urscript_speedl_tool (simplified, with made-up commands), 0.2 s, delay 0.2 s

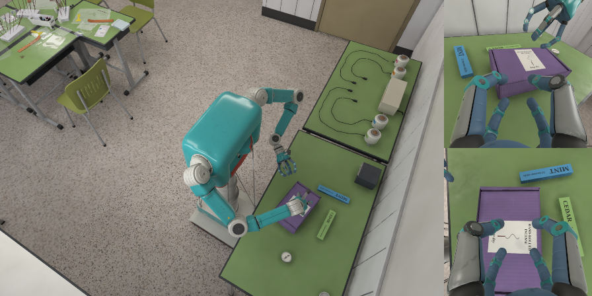R 379 1576 644, 37 82 43, 15 41 -90, 60, tips 0 -36 124, 37 0 123, 0 37 123, -36 0 123. L 337 1591 839, 36 37 -86, -40 -77 -50, 45, tips 0 29 123, 29 0 123, 0 -29 123, -29 0 123. Base. Camera 2501, -3 84 54, 100 4 0

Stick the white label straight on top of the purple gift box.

right: speedl(in_tool([-0.027, 0.031, 0.075, 0.00, 0.00, 0.00]), a=5)
right: rq_move(133)
right: set_thumb([0.000, 0.000, 0.000])
right: set_index([0.000, 0.000, 0.000])
right: set_middle([0.000, 0.000, 0.000])
right: set_ring([0.000, 0.000, 0.000])
left: speedl(in_tool([0.000, 0.000, 0.000, 0.00, 0.00, 0.00]), a=5)
left: rq_move(164)
left: set_thumb([0.000, 0.000, 0.000])
left: set_index([0.000, 0.000, 0.000])
left: set_middle([0.000, 0.000, 0.000])
left: set_ring([0.000, 0.000, 0.000])
set_base([0.000, 0.000, 0.00])
